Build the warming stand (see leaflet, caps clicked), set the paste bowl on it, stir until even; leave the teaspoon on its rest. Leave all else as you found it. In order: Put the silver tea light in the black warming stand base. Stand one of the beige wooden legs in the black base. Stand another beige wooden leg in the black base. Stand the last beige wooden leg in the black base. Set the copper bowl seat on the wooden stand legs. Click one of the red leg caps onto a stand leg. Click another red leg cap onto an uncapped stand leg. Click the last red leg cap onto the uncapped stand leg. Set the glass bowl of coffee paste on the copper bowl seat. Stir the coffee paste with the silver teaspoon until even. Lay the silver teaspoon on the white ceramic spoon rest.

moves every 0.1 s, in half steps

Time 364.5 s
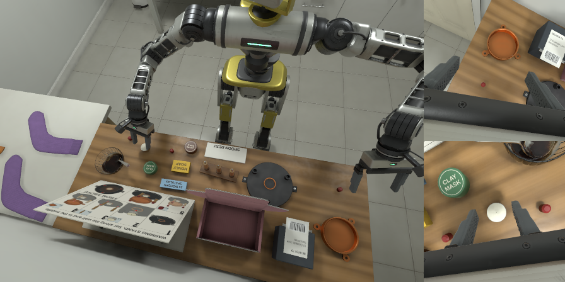C567 R410717337483590460408500540057e422678430 L611674281501582443400500498110e657633368

R500556500
R500538500
R500518500
hold
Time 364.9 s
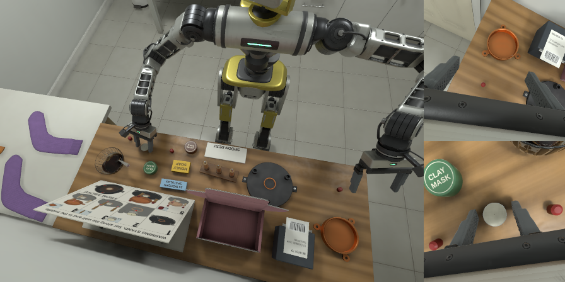C567 R410724337483590460408500540057e425680431 L611674281501582443400500498110e657633368

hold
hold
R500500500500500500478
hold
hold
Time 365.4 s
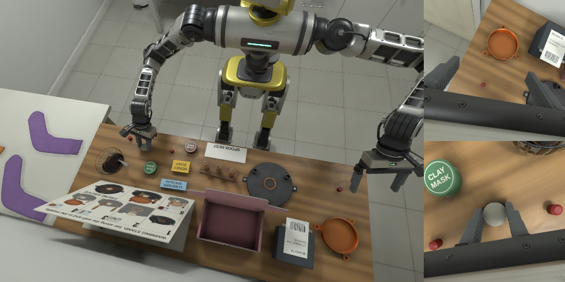C567 R410724337483590460408500540037e425680431 L611674281501582443400500498110e657633368

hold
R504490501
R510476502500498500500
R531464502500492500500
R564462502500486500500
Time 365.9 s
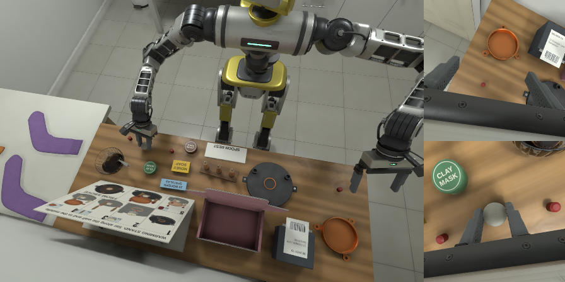C567 R413719338484590460407500538037e424679431 L611674281501582443400500498110e657633368

R591464500500482500500
R603470500500482500500
R606474490500480500500
R608482480500478498500
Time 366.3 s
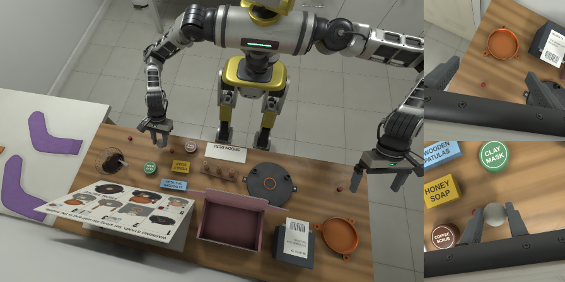C567 R434713337489590458403500525037e424680429 L611674281501582443400500498110e657633368

R606486471500478498500
R606490465500480498500
R606490465500480500500
R607488468500480500500
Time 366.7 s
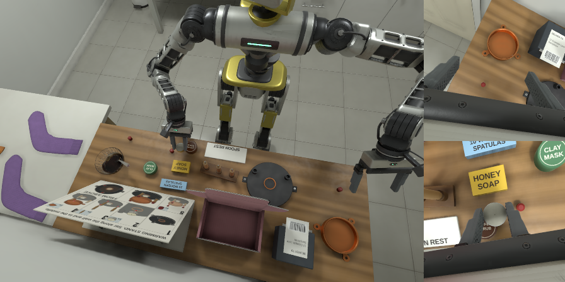C567 R457710330496590457400500510037e429687414 L611674281501582443400500498110e657633368

R608484472500482498500e517508418
R609482478500482498500e502486412
R607480486500480500500e502480410
R610480489500480498500e513478408
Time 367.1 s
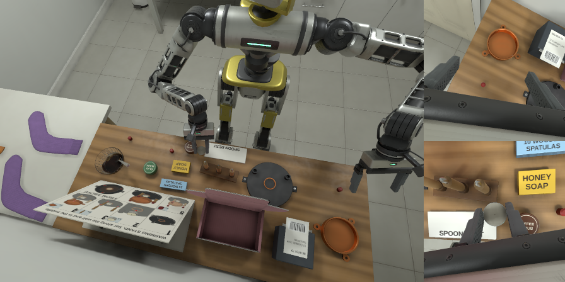C567 R477707326501590457400500498037e432686395 L611674281501582443400500498110e657633368

R611482485500480498500e520474404
R607484478500478498500e529468402
R605488469500478498500e535462402
R605492461500480498500e548466409
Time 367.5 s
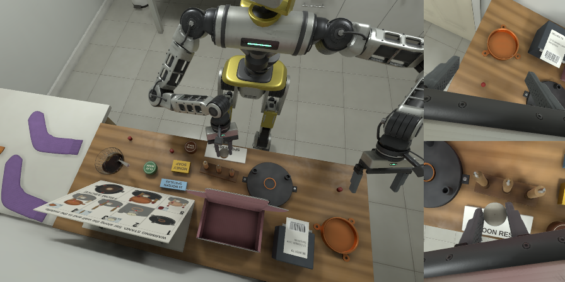C567 R503703321508590458402500481037e438680374 L611674281501582443400500498110e657633368

R602496456500480500500
R601498453500478500500
R600502449500478498500
R597506444499480498500
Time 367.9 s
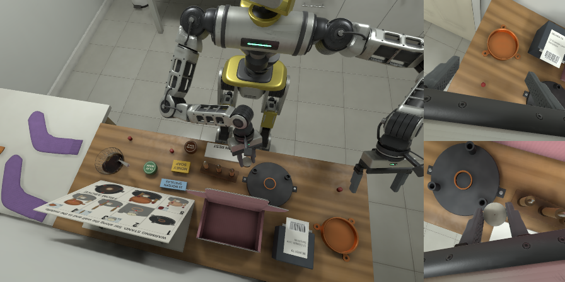C567 R524702311514590460406500466037e453676360 L611674281501582443400500498110e657633368

R593514443499480498500
R589522442498480500500
R573530450500482500500
R546534464500486498500
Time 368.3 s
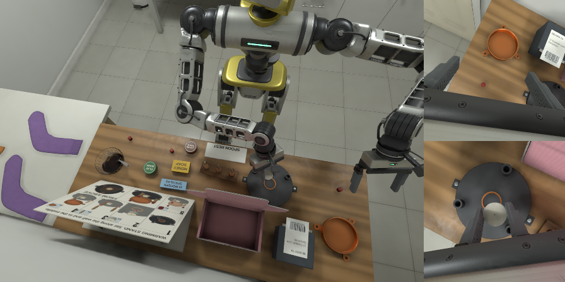C567 R543707299520590462412499453037e469672353 L611674281501582443400500498110e657633368

R521530481499492498500
R506516493
hold
hold
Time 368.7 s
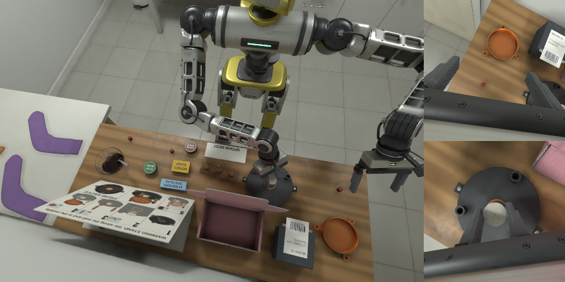C567 R545710297522590462413500450037e472673353 L611674281501582443400500498110e657633368

R500516498
R503530497
R503540497
R502540499
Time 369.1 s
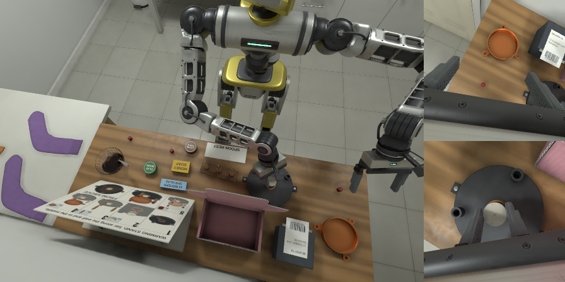C567 R546716296522590462413500450037e472674354 L611674281501582443400500498110e657633368

R502532500
R500520498
R500510500
R500504500
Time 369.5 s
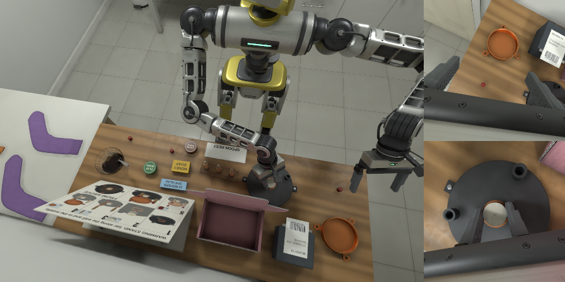C567 R546720296522590462413500450037e473676355 L611674281501582443400500498110e657633368

hold
hold
R500502500502500500509
hold
R500502500
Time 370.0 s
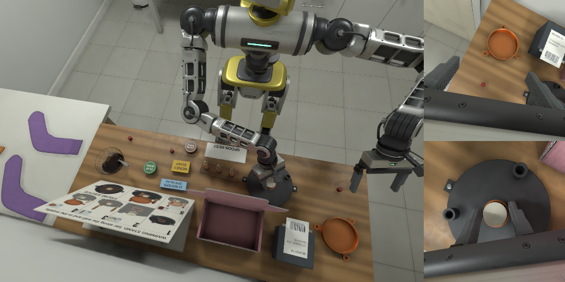C567 R546721296522590462413500450046e473676355 L611674281501582443400500498110e657633368

hold
R500492500
R500478500
R489460501498502500500
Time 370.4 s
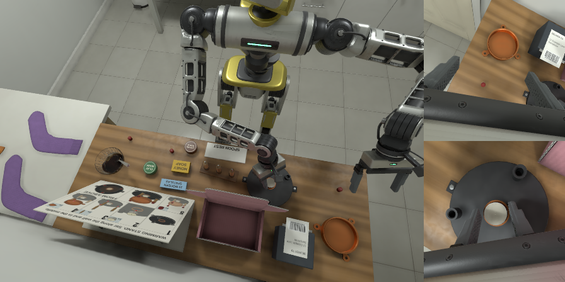C567 R546718296522590462413500450046e473675354 L611674281501582443400500498110e657633368

R470448503494508499500
R447446505493514496500
R427448510491516496500
R412454513489518495500
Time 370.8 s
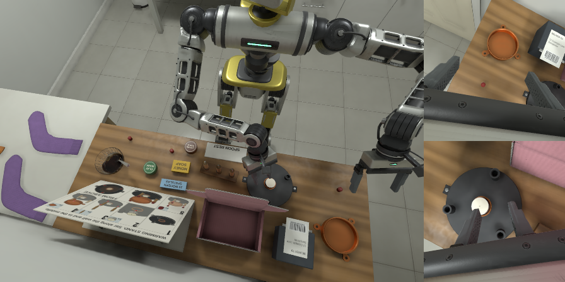C567 R534706298520587455409500459046e463674355 L611674281501582443400500498110e657633368

R408462514489518495500e423508534
R406466513491518496500
R408470514490518498500
R418476512492516498500
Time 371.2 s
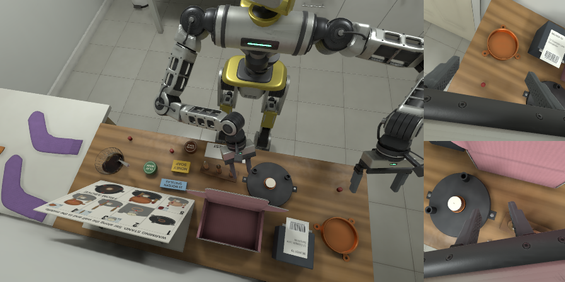C567 R514699301516582446404500472046e446675363 L611674281501582443400500498110e657633368

R438484509494512499500
R464490505496508499500
R485496502
hold
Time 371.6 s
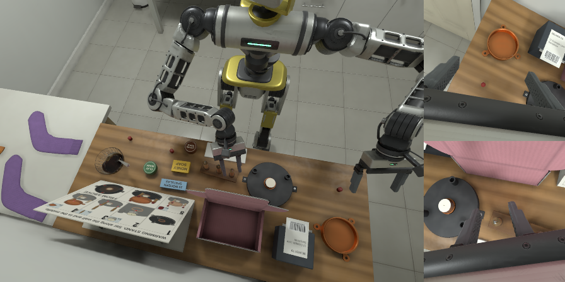C567 R507697302514581443403500476046e439675367 L611674281501582443400500498110e657633368

hold
R504522501500500500496
R507544504
R507566504
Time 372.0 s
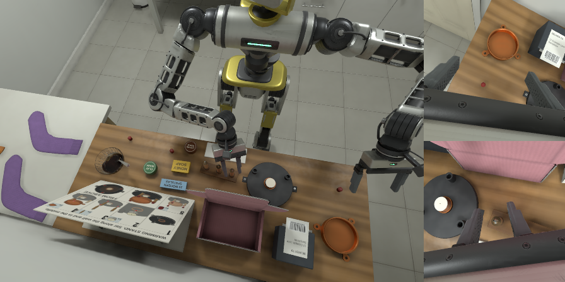C567 R508703302514581443403500476042e440676369 L611674281501582443400500498110e657633368

R504574501
R502564500
R500542502
R500520502
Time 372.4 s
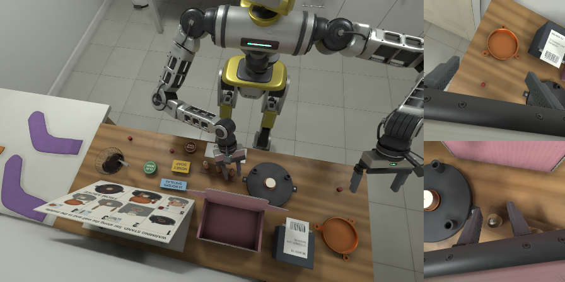C567 R508715302514581443403500476042e441681373 L611674281501582443400500498110e657633368

R500506500
hold
R500500500
R500500500500500500460
R500500500500500500460
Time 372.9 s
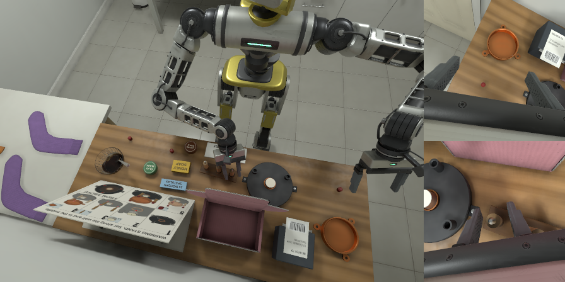C567 R508715302514581443403500476040e441681373 L611674281501582443400500498110e657633368

R500500500500500500460
hold
R500498500
R500484500
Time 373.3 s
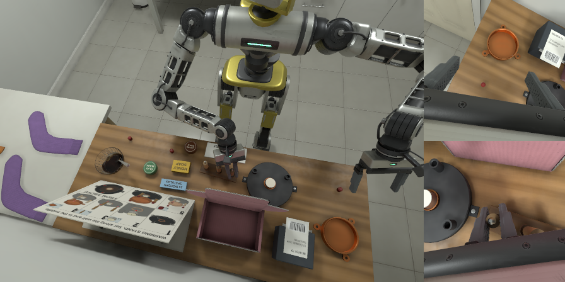C567 R508715302514581443403500476017e441681373 L611674281501582443400500498110e657633368

R500470498
R505456495500502500500
R516450487500508500500
R537452468500514500500
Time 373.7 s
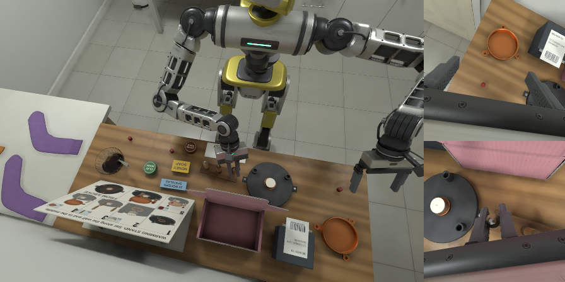C567 R510706300512581442402500480017e442679369 L611674281501582443400500498110e657633368

R558462451500518500500e568478435
R571474442500520500500e574454422
R573482440500520500500e572436421
R573492440500520500500e577430431
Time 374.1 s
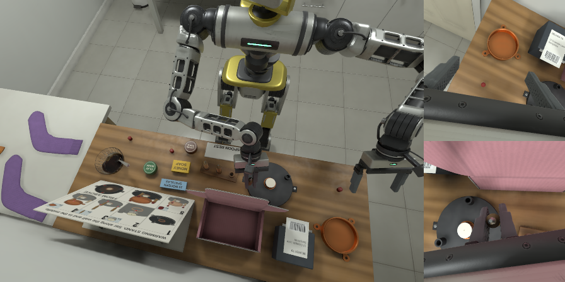C567 R525701288503581442400500494017e458670354 L611674281501582443400500498110e657633368

R573500440500520500500e585430443
R573512442498520500500e592434455
R565522447499518498500e590444469
R545528462500514498500e572464485
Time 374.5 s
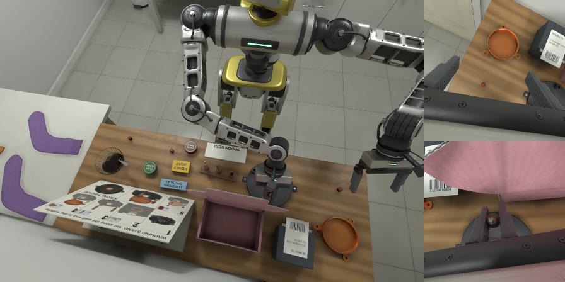C567 R538703277495581441400500507017e477656344 L611674281501582443400500498110e657633368

R521530481500508498500e544490497
R508522494
R502510499500500500500
hold
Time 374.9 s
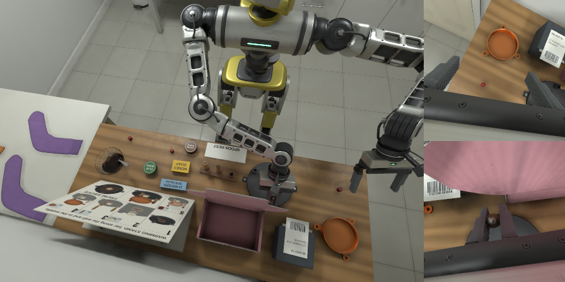C567 R541707274494581442401500511017e483655344 L611674281501582443400500498110e657633368

hold
R498510500
R498520500
R500522500
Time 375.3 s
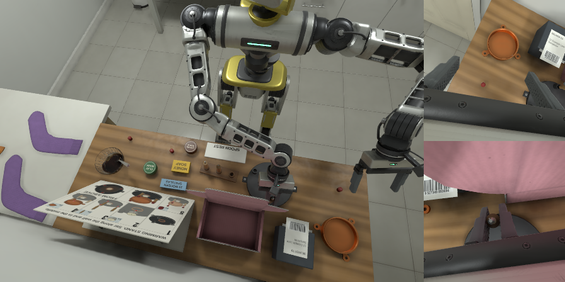C567 R541710274493581442401500511017e483656344 L611674281501582443400500498110e657633368

R502518500
R500520500
R500522502
R500532502
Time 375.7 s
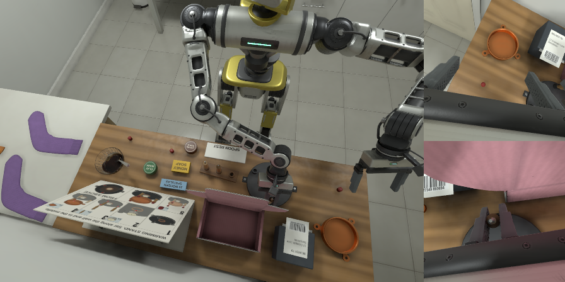C567 R541713274493581441401500511017e484657345 L611674281501582443400500498110e657633368

R500534500
R500530500
R500524500e504502501
Re504500499
